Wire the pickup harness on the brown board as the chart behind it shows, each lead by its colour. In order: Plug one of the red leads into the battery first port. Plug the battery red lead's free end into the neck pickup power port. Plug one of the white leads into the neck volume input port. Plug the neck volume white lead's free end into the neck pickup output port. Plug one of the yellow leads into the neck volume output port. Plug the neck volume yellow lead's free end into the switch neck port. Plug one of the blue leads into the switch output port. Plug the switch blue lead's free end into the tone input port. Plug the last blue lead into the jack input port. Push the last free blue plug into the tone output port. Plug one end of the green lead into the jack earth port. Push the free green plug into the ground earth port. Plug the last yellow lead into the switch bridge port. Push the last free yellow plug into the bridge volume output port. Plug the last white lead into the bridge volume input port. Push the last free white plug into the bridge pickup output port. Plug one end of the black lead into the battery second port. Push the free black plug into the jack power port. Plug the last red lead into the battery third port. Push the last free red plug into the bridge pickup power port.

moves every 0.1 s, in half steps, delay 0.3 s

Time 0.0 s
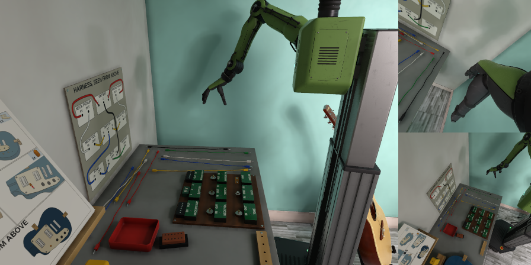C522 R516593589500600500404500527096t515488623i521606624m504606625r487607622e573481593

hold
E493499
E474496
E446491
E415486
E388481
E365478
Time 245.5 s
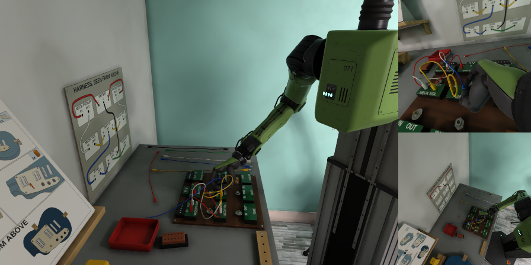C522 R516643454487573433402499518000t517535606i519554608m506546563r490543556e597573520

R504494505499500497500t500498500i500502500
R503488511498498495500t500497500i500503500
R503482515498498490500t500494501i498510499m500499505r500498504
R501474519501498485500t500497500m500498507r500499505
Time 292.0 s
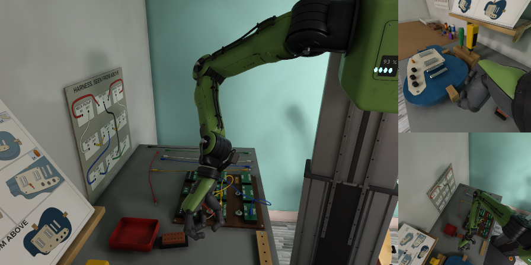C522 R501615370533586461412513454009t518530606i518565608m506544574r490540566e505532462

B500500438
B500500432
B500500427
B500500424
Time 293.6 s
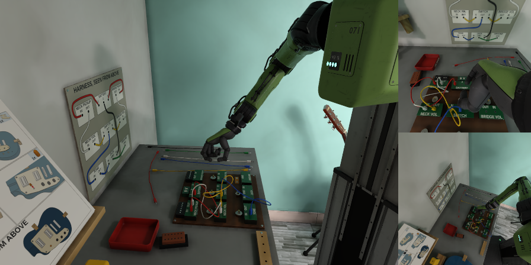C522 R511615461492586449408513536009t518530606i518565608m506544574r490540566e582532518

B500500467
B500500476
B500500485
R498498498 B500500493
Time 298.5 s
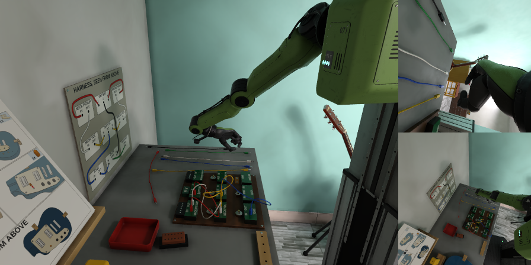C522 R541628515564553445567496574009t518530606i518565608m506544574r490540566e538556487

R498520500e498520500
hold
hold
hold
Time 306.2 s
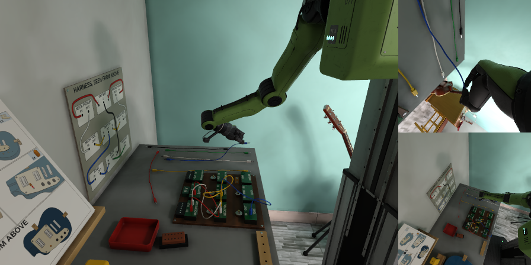C522 R549623518584549475513526596000t516536605i519555608m506545563r490543556e567556489

R507464495504472515500
R510456491507472517500
R510452490507474519500t501512494i500488492
R512448490509476520500t502515492i500487491
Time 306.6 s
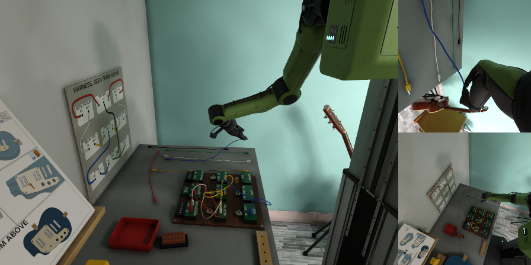C522 R550617519581559498483526595000t516536605i520555608m506545563r490543556e585554495

R516446491510478522500t503517490i501485489
R515446493510478524500t504518489i503483487
R515448496508478524500t504520488i504481486
R518448499508478524500
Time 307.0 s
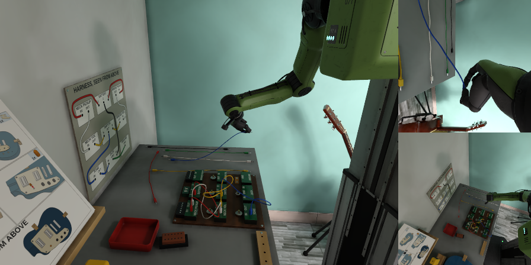C522 R551608518571568515464517592000t516536606i520554608m506545563r490543556e596548501

R520446501508478522500
R520442501509478518500t504518489i504482487m500500499
R520442501508476514500t504514492i503486490r500500499
R518450501509478508500t504513493i503487491
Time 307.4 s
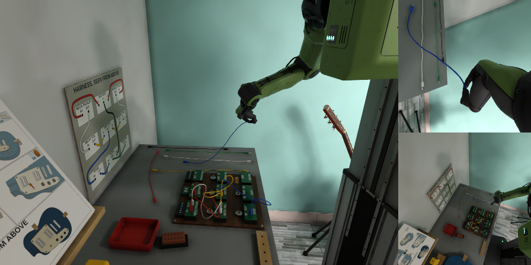C522 R555596518553579532446502584000t515536606i519555608m506545563r490543556e605532513

R514462498508484501500t504515491i503485489
R509478497506492499500t504518490i504483488
Rt503520488i504482486r500500501
Rt503519489i504483487
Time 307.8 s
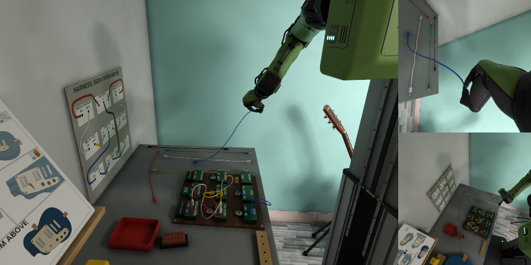C522 R558584519537581545432490573000t516536606i519555608m506545562r490543555e596505527

Rt503514492i503486491r500501500
Rt502510495i502490494m500501499
Rt502509495i502491494r500500499
R495506495496500499500r500499500
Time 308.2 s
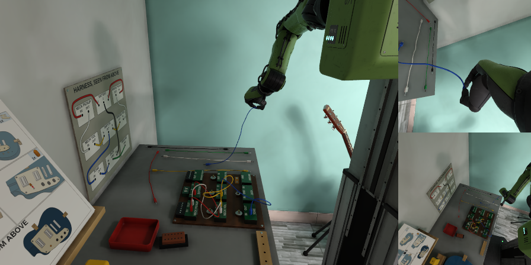C522 R559581519535580549429489570000t516536606i519555608m506545562r490543556e590500529

R491520482486498502500m500499501
R485532467477494504500
R483540455471492505500t502510495i501490494
R481544448466492506500t502512493i501488492
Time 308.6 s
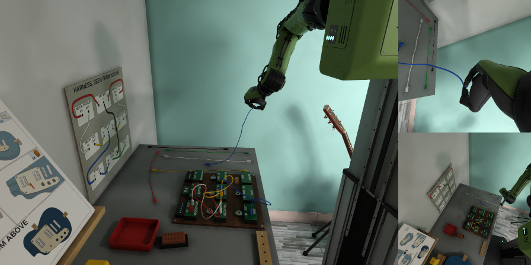C522 R559582518535581547429491570000t517536606i520555608m506546561r490544555e593502528

R481544444466490506500t502515492i502486491
R483544442466490506500t503517490i504484489
R483544442466490508500t503519489i504483487
R485544445468490511500t503520487i504481485
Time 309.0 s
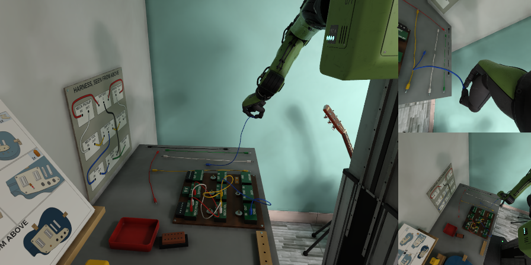C522 R555590509531590531426502568000t517536606i519555608m506545562r490543555e599507526

R485542445467490513500
R485542445467490515500
R485540445469492515500i504481486
R487540445469494517500
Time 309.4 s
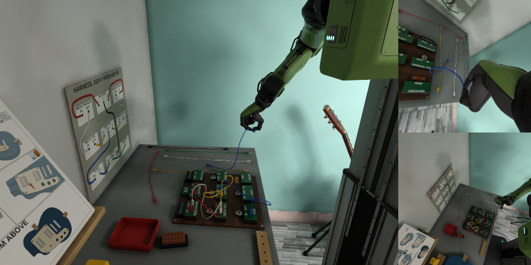C522 R551600496524597510421513560000t516536606i519555608m506545562r490543555e609516521

R487540445470496519500
R489538445470496519500
R489536445472498522500
R491534448472500524500
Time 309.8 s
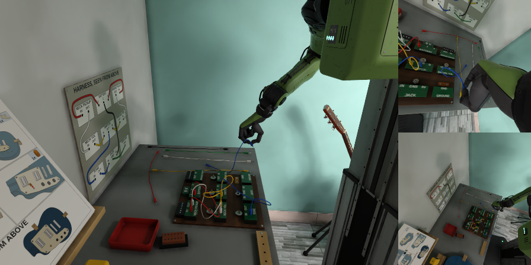C522 R548610483513598488416517551000t516536606i519554608m506545562r490543555e619524512

R491534448474502524500
R491534446476504524500
R494532442477506527500t503518489i503483487
R494532440479506527500t504520488i504482486
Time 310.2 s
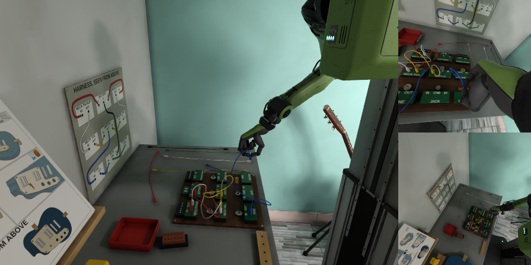C522 R545618470497594467412513546000t516537606i519554608m506545562r490543555e628533500

R492532440481508527500
R492534442486508522500t504519488i504482487
R490538450496506513500t503515492i503486491
R490538462499504504500t502510495i502490494m500501499r500501499
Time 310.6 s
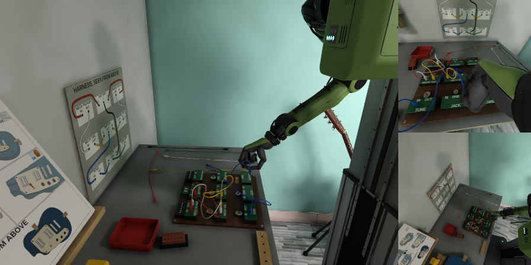C522 R543625457478585452412504548000t516537606i519554608m506545562r490543555e635543482

R496530477500502500500t502509496i502491495
R500520490r499500500
R500508498500500500500i501491494m500499501r500499501
hold
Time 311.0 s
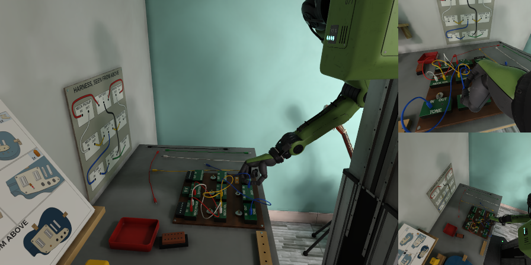C522 R540633446466579449415497552000t516536606i519554608m506545562r490544555e634551465

hold
R500500500
hold
hold
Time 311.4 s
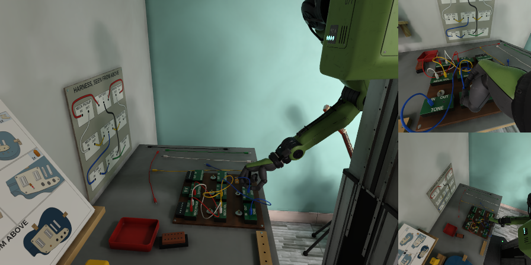C522 R540636444465579450415497553000t516536606i519554608m506545562r490543555e633553462

hold
hold
hold
hold
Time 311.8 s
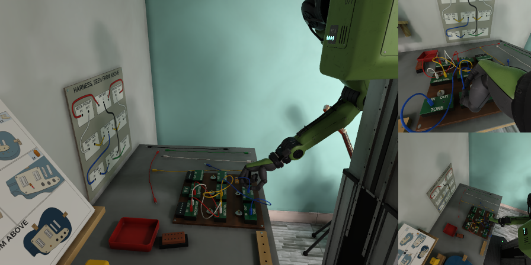C522 R540636444466579450415497553000t516536606i519554608m506545563r490543556e633553462

hold
hold
R500504500499502496500
R500510500497504493500
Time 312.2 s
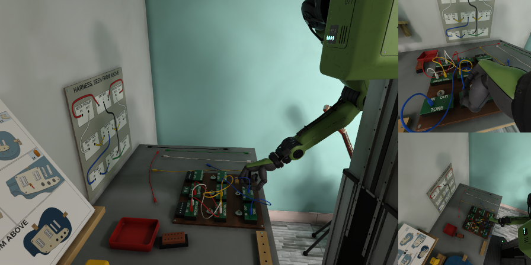C522 R540636444466579450415497553000t516536606i519554608m506545563r490543556e633553462

R500510500497504495500
R500510500
R500510500
R500508500
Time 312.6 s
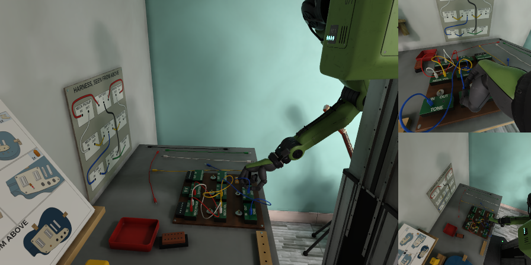C522 R540637444467579449416499554000t516536606i519555608m506545563r490543556e633553462

R500508500t502511494i502490494
R498510500t502510494i502491494
Rt502512493i502489493
Rt502514493i502487492
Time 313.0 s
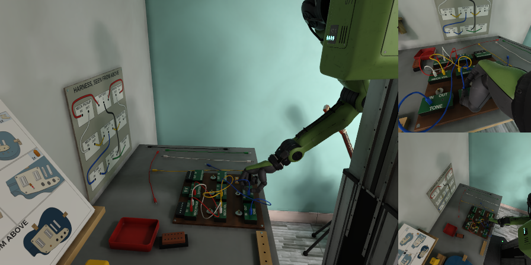C522 R540639444467579449417500555000t516536606i519555608m506545563r490543556e632554462

R500502500500500500500t503516491i502486490
Rt503518489i502484488
Rt504521487i504481486
R500504500t503517490i503484489
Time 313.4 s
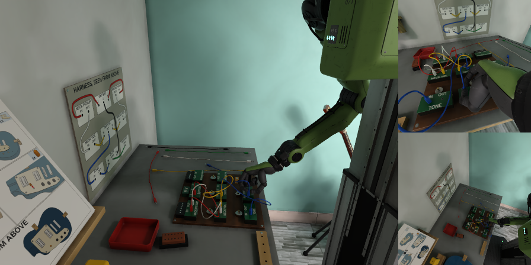C522 R540640444467580449417500555000t517536606i520554608m506545563r490543556e631554461

R498506500t502513493i502488492m500501499r500501499
R498508500t502512494i502489493
R500508500t502514492i502487491
Rt502516491i502485490r500500501
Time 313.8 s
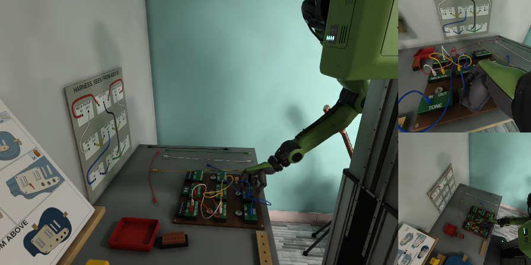C522 R540640444467579449417500555000t516536606i519555608m506545563r490543556e631555461

Rt503518489i503484488m500499501
R500506500t504520488i504482487
Rt504521487i504481486
hold
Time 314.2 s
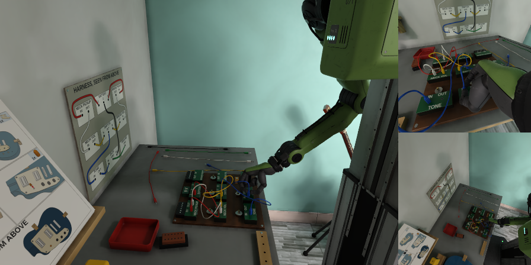C522 R540640444466579449417500555000t517535606i519555608m506546562r490544555e631555461

R500510500
R500514498
R500516498
R500518500
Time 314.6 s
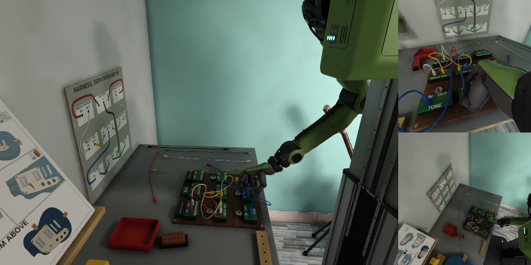C522 R540640444466579449417500555000t517535606i519555608m506545563r490544556e631555461

R500514500
R500516500
hold
R500516500
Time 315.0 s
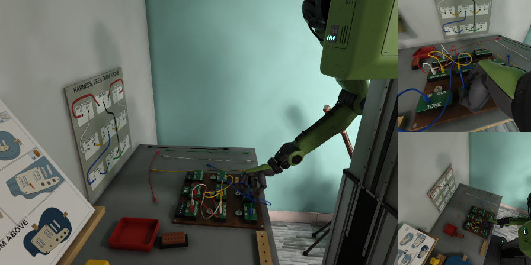C522 R540642444466579449417500555000t517535606i519555608m506545563r490544556e630555461

hold
hold
R502508500t502517491i503485490
R502502500t501506497i501494497
R502502500500500500500t500499500i500501500
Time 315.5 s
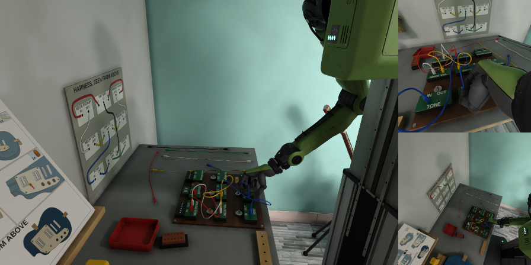C522 R540642444466579449417499555000t518535605i519555608m506545563r490544556e629556461

Ri500501500
R506496503t500498500i500502500
R507488507498500500500t500496501i500502500
R510478514t500493500i499509499m500499502r500499502
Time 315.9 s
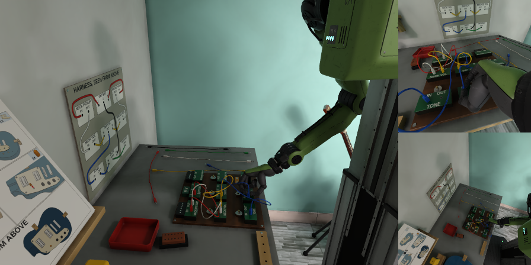C522 R540642444466579449417500555001t518535605i519555608m506545563r490544556e630555461

R509468518498500500500t500497500m500499506r500499505
R501456516498500500500i499505500r500499505
R491444517496500497500t499501500m500500506r500499505
R476434520496500497500m500500506r500499504
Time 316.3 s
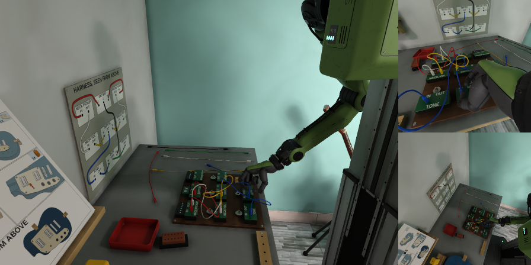C522 R542639447467579449417500555009t518529606i519562608m506544564r490543557e632553463

R465426525496498497500r500498504
R463424526499498496500m500500503
R465430525499498496500r500499502
R477458514498500498500
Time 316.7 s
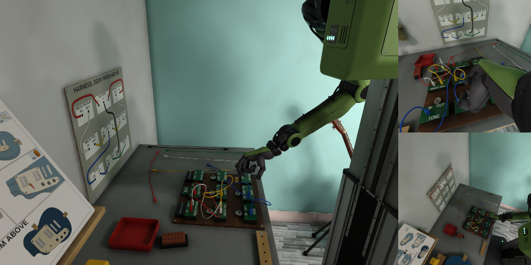C522 R538625451468578446416503555009t517529606i518564608m506543572r490542563e635548472

R491488505
hold
R500500498
B499500500
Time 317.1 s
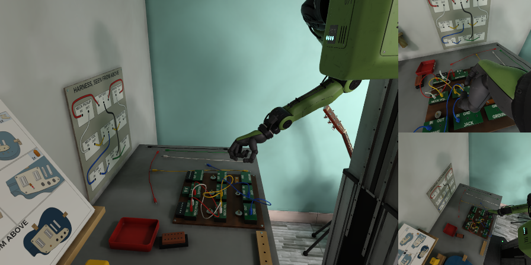C522 R533613455471578445416507554009t517529606i518564608m506543574r490540566e631543487

B490500509
B476500523
B463499535
B459499539
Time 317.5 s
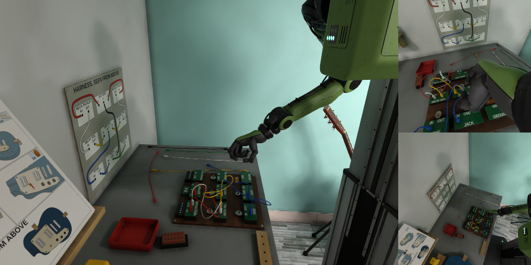C522 R533614455472578445415507553009t517529606i518564608m506543574r490540566e632543487

R506498499 B464499533
B479500520
hold
R488504498
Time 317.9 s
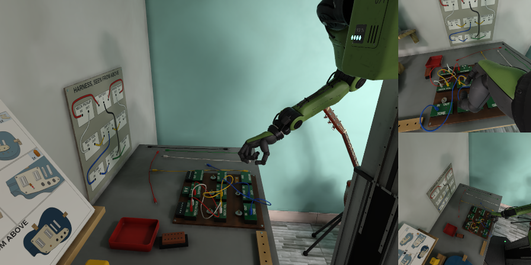C522 R546613449477578442410506544009t517529606i518564608m506543574r490540566e639543492

R494502498501500498500
hold
hold
hold
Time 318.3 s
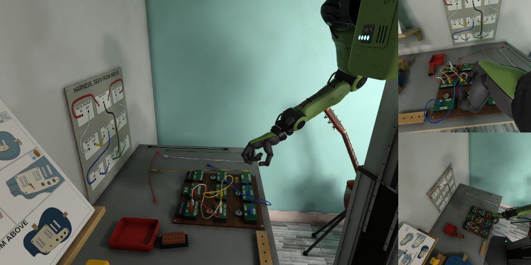C522 R545614448478579442410507543009t517529606i518564608m506543574r490540566e640543492

hold
hold
hold
hold
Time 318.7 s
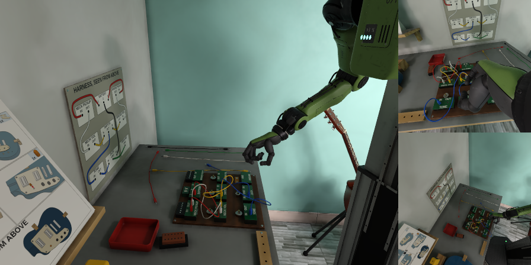C522 R547613449478578442410506543009t517529606i518564608m506543574r490540566e640543492

R495500511507492504500
R485504523517484507500
R477506528520480508500
R472504531522478509500
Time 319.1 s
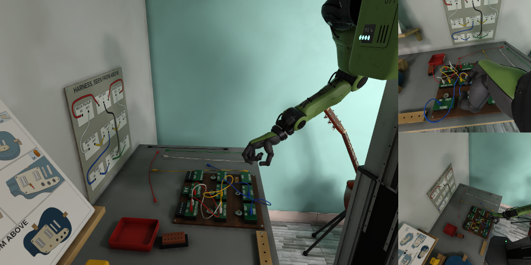C522 R546613449478579443410506542009t517529606i518564608m506543574r490540566e640543492

R473504534524478509500
R475502534524478511500
R473502534524478511500
R472502536526478510500
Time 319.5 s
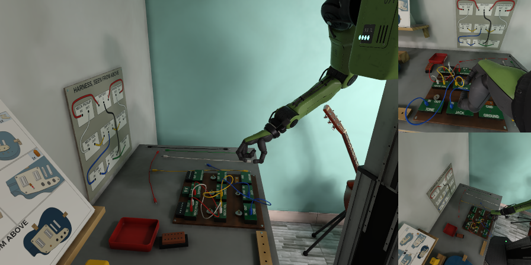C522 R541615456481586453404494527009t517529606i518564608m506543574r490540566e634541498

R472502537526478510500
R472500537526478510500
R471498539526478510500
R471498539526478510500
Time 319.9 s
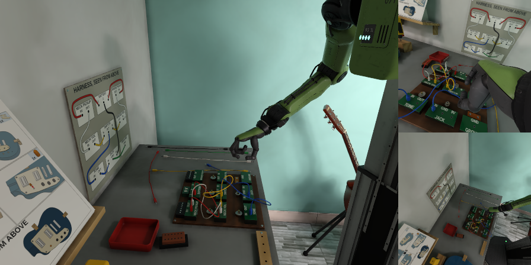C522 R535615465481592467402483508009t517529606i518564608m506543574r490540566e627539505

R471498541526480510500
R473496542526480510500
R472496544526480510500
R472496544527480508500
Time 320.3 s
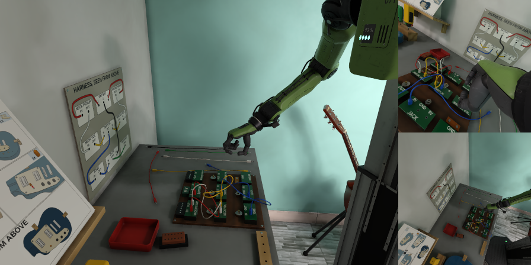C522 R529615474478596482404476487009t517529606i518564608m506543574r490540566e620536510

R472492544529480509500
R471492546529480509500
R471492546527480508500
R473490548527480508500
